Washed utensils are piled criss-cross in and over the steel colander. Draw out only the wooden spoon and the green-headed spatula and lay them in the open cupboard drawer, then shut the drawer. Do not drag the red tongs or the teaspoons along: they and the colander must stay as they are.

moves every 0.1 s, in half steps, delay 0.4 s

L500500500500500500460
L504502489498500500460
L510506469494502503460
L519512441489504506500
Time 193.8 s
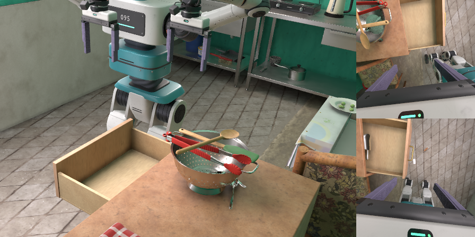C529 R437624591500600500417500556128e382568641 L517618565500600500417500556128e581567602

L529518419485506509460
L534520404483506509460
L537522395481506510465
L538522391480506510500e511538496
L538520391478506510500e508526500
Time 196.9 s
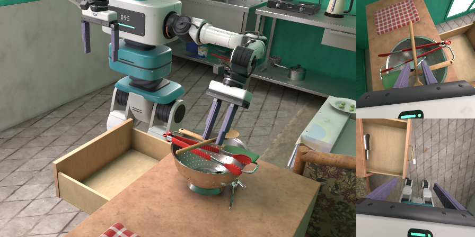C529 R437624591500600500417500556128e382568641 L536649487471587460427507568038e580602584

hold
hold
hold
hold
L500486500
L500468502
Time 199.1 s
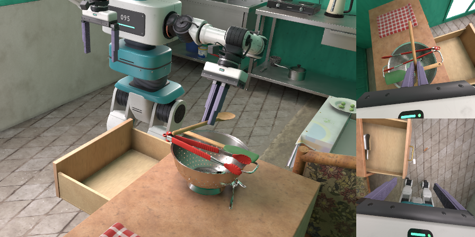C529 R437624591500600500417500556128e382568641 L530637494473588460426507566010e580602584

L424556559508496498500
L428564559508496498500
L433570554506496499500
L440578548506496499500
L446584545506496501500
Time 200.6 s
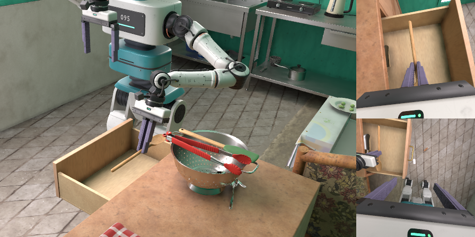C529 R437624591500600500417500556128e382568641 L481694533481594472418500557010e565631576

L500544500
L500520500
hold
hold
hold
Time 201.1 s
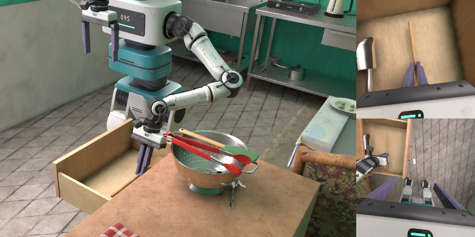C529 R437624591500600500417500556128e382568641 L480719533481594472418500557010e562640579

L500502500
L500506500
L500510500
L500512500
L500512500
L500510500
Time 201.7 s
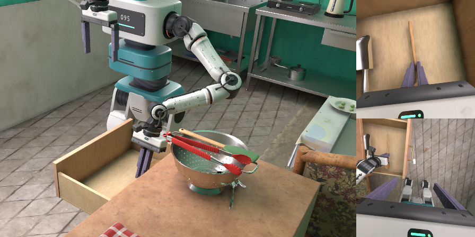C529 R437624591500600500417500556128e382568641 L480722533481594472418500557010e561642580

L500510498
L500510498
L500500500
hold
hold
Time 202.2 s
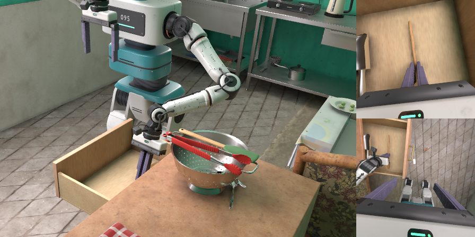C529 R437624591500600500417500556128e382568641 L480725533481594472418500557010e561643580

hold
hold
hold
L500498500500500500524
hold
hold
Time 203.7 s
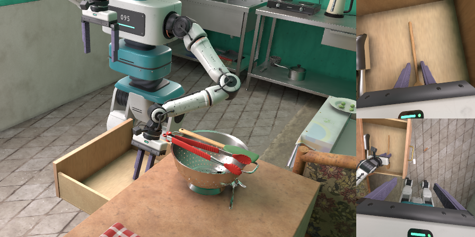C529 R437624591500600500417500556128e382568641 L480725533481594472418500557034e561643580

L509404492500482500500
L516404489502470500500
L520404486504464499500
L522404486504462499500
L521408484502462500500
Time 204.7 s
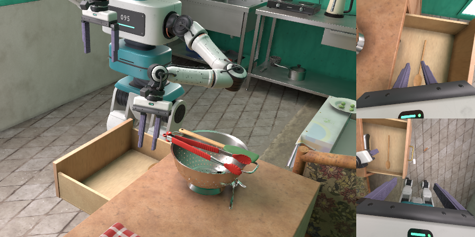C529 R437624591500600500417500556128e382568641 L486683529492594468403499523038e563631575

L543438469502464500500e499456484
L547442467502462500500e504452487
L550448466502462500500e504454491
L552454463502464500500e503462493
L556460461500464500500e503466495
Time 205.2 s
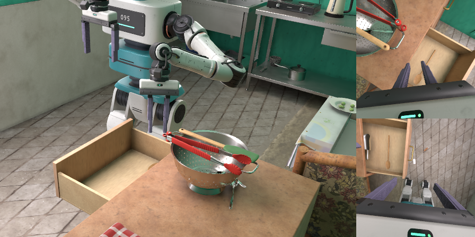C529 R437624591500600500417500556128e382568641 L496663523502595469401499488038e560626570

L559464458500462500500e501474496
L563468455500462500500e499478496
L566474453502464500500e497476494
L570480450502464500500
L572484450500464500500
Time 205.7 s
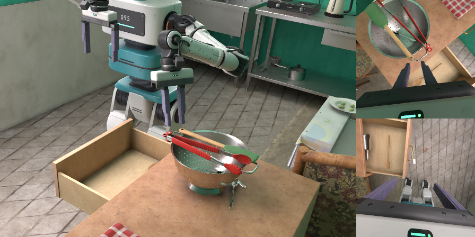C529 R437624591500600500417500556128e382568641 L510650513513596473411499455038e561614568

L570488450500466498500
L564494453500470498500
L546498465500478498500
L530500476498486498500
L514500487
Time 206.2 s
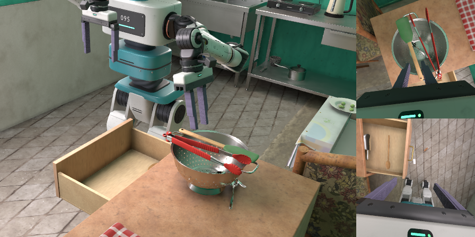C529 R437624591500600500417500556128e382568642 L529644500520596481432500427038e559609566

L505500495
hold
L500500500500500500500
hold
hold
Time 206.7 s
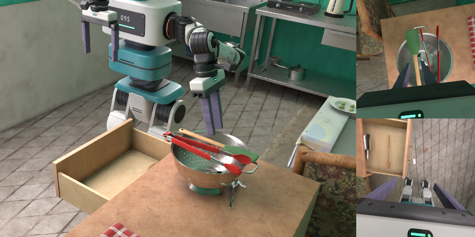C529 R437624591500600500417500556128e382568642 L539643493523596485444500417038e556608564

L502514498
L505528495
L509540494
L511546492
L509538494498500500500
L506526497
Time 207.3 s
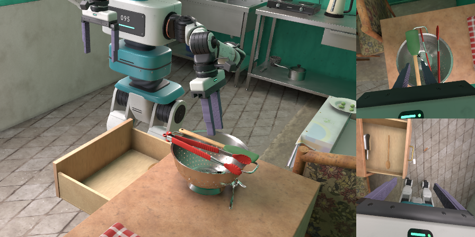C529 R437624591500600500417500556128e382568641 L539644493523596485444500417038e556608564

L502514498
hold
hold
L500500500500500500462
hold
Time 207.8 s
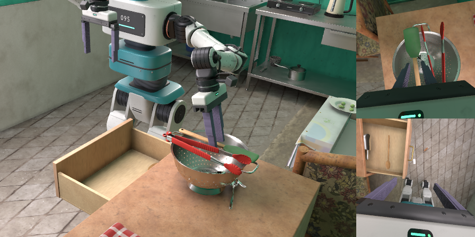C529 R438624591500600500417500556128e382568641 L541654491523596484444500417038e558611566

hold
hold
hold
hold
hold
hold
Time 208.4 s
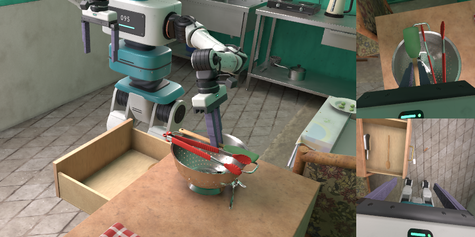C529 R437624591500600500417500556128e382568641 L541655491523596484444500417016e558612566

L500484500
L498466500
L496448503
L496442503
L496450503
L496468503
L500484502
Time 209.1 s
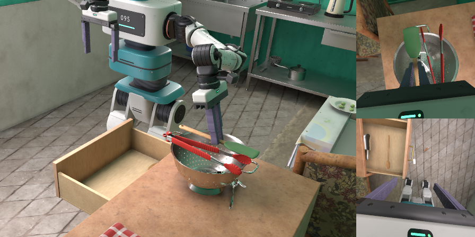C529 R437624591500600500417500556128e382568641 L541650491523596484444500417015e558611565

L500494500
hold
hold
L484500511500506500500e507496503
L464496523500514500500
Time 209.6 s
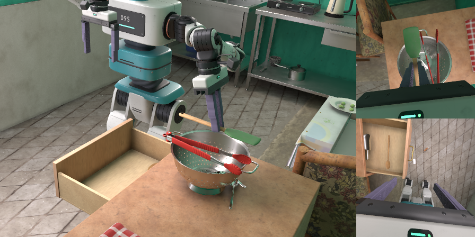C529 R437624591500600500417500556128e382568641 L540641492523596484444500417015e555607564

L442494538500522500500
L424492549502528500500e509496504
L413490555502532500500e507486503
L407490559502532502500e500482498
L405490559502534502500e493486495
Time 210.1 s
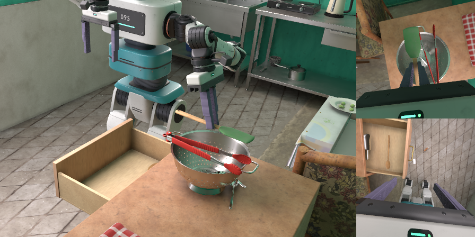C529 R438624591500600500417500556128e382567641 L535640495522596482438499422015e556607564

L405492559502536502500e484486489
L405498559502536502500e484484489
Re498496502 L407504559500538502500e484476491
L413512555500538502500e487474494
L420520550502538502500e480484492
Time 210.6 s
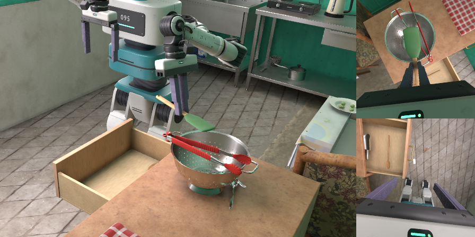C529 R437624591500600500417500556128e382568641 L511637510516596476417500444015e557605564

L425530545502538502500
L433538542502538500500
L440548538500538500500
L447556533500538502500
L454566527500538502500
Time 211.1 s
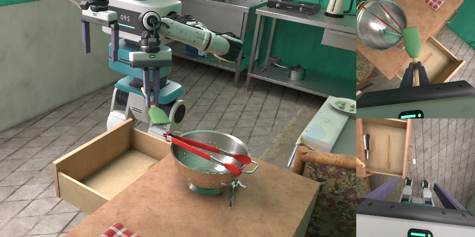C529 R437624591500600500417500556128e382567642 L487641525507596473403500476015e552600562

L462574524500538500500
L469582520500538500500
L475590517500538502500
L482598512500536502500
L489604508500536500500
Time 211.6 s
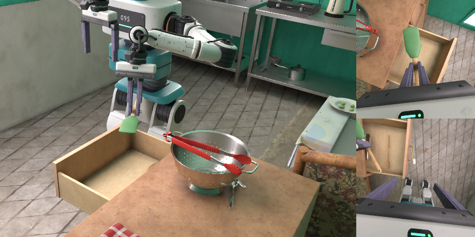C529 R437624591500600500417500556128e382568642 L474654533498596472400500508015e548605560

L494608503500536500500
L496610501500532502500
L500610500500520502500
L500608500
L500606500498502500500e484534503
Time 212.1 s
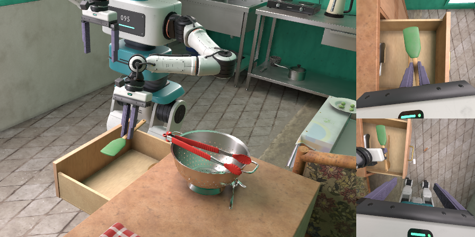C529 R437624591500600500417500556128e382568642 L467683537488596476411501546015e550614562

L500600500e480532502
L500580500
L502560500
L502540498
L500528500500500500519
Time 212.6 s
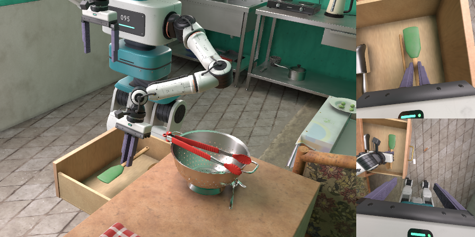C529 R437624591500600500417500556128e382567642 L467712538485596478418500557015e549624563

L500516500
hold
hold
hold
hold
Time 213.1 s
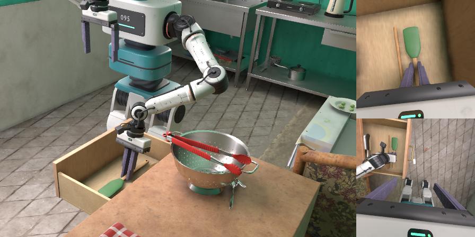C529 R437624591500600500417500556128e382567642 L467726537485596478418500557015e545630564

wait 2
R485500509 L500482500
R469500520 L498460500500500500466
R450500534 L496432501
R435500545 L494412503500498498500
R425500553 L491400506499498494500e500460488
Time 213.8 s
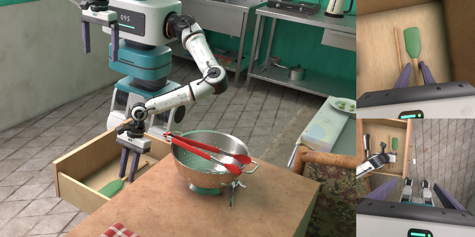C529 R437624591500600500417500556128e382567642 L467726537484596477418500557034e545630564

R419498556 L485398509500500492500
R417498557 L474402515500500492500
R419500556 L460410524500498492500
R425500553 L441428534498498492500
R433500545e463512562 L425450543498500492500
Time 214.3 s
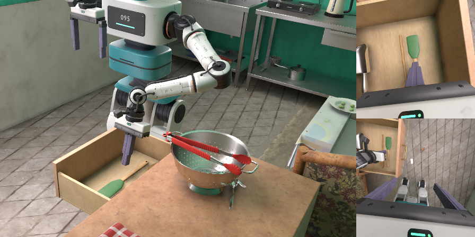C529 R423624601500600499417501556128e368569652 L466707538486596476417502556000e548623563

R451500532e477506547 L414476549500500492500e391498482
R469500520 L410494550500498492500e382500490
R486500511 L412508550498498492500
L418520548499500494500
L443546533499500496500
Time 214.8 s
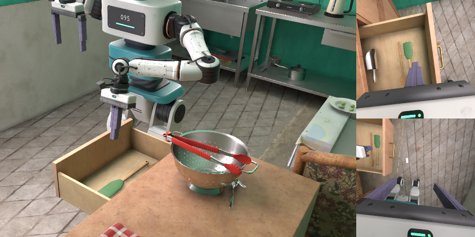C529 R402624615501600499417501556128e353573671 L453685546493597476417508556000e533618557

L472566514
L494560501
L504542497
L504520497
hold
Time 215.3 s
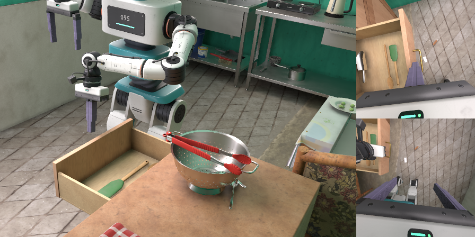C529 R398624618500600500417500556128e352574675 L431689558500597475418514555000e505622558

L500500500
hold
L502500498
L515500491498500498500
L529500482497500494500
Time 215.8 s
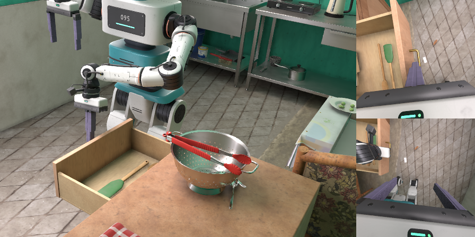C529 R398624618500600500417500556128e352574675 L431699558499597475417513555000e504626559

L543500469497500493500e527484491
L556500461495500493500e537486491
L579500444491498487500e549486491
L588498436491496485500
L593498433491496485500
L593498433489498486500
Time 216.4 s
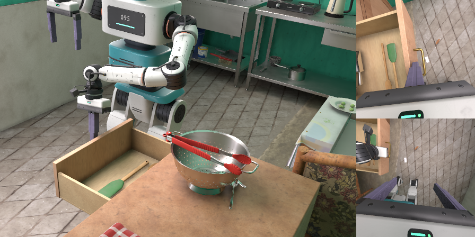C529 R398624618500600500417500556128e352574675 L435699555501597474418516555000e508625558

L593498433489498484500
L593496433489498484500
L593496433491498483500e547478501
L593496431491498483500
L589496434489496486500
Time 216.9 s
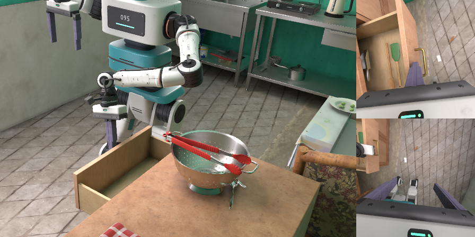C529 R398624618500600500417500556128e352574675 L457699540512594468419528552000e523622557

L586494437489498486500
L571494446
L559494456
L541494468
L530494476
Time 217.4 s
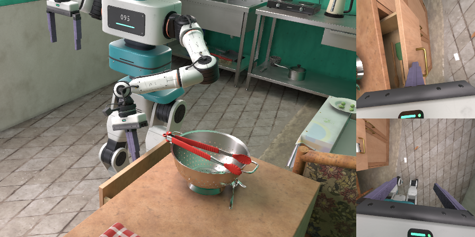C529 R398624618500600500417500556128e352574675 L480699524524589461423542548000e536618558

L519494482
L515494485
L512496488
L510496490
L508496490
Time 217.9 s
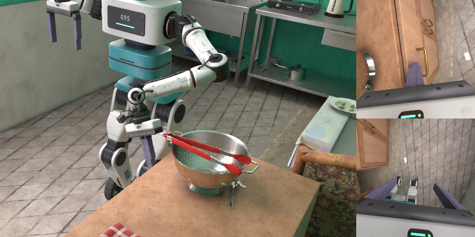C529 R398624618500600500417500556128e352574675 L493699516526588459424545548000e545617560

L508496490
L508496490
hold
L505496493
hold
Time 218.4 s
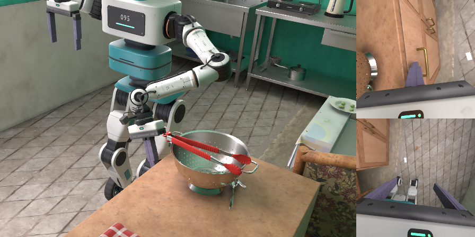C529 R398624618500600500417500556128e352574675 L496699514527587459424545547000e546616561

hold
L491492504
L474488515498498498540
L451482532498500500540e463496487
L439476540500500500540
L437470543500500498540
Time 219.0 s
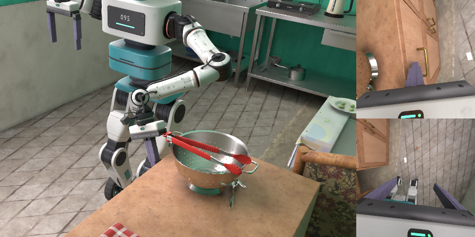C529 R398624618500600500417500556128e352574675 L496699513527587459425545547000e547616561

L442470540500500500540
L457478531500500500524
L473486519
L485492509
hold
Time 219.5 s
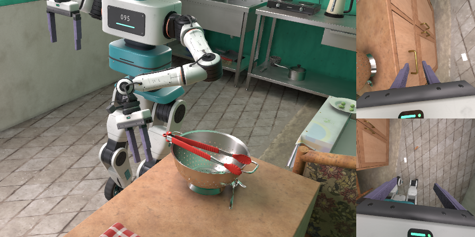C529 R398624618500600500417500556128e352574675 L482693522528587458425547546056e538616558

hold
hold
hold
hold
hold
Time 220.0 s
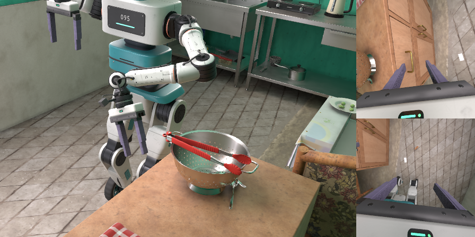C529 R398624618500600500417500556128e352574675 L477690526528587458425547546070e532616557

hold
hold
hold
hold
hold
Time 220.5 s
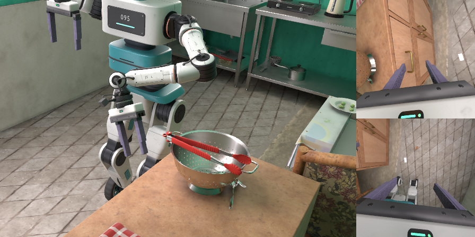C529 R398624618500600500417500556128e352574675 L477690526528587458425546546070e532616557

hold
hold
hold
hold
hold
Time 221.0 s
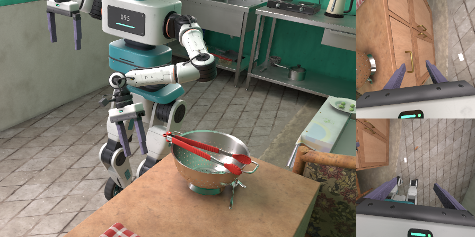C529 R398624618500600500417500556128e352574675 L477690526528587458425546546070e532616557

done
